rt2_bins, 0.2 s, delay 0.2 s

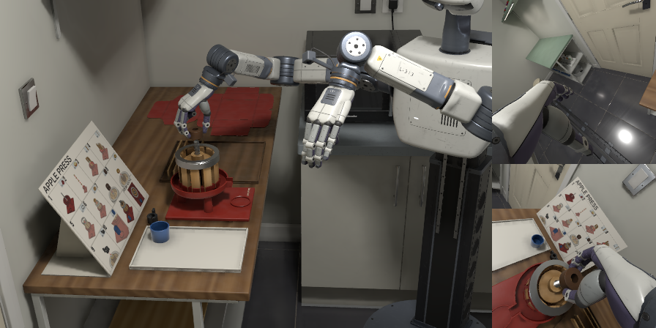R 419 -613 253, 0 0 -100, 87 -50 0, 36, tips 15 21 124, 23 72 125, 6 73 125, -10 43 56, -22 42 51. L 621 -71 417, 0 0 -100, -100 0 0, 96, tips 15 12 123, 21 -106 124, 4 -106 125, -13 -107 122, -28 -104 102. Base. Camera 1753 583 1059, -71 -54 -46, -59 81 -4

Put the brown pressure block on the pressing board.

0 128 128 126 130 126 128 198 128 128 128 128 128 128 128 128 128 128 128 128 128 128 128 128 128 128 128 128 128 0 128 128 128 128 128 128 128 128 128 128 128 128 128 128 128 128 128 128
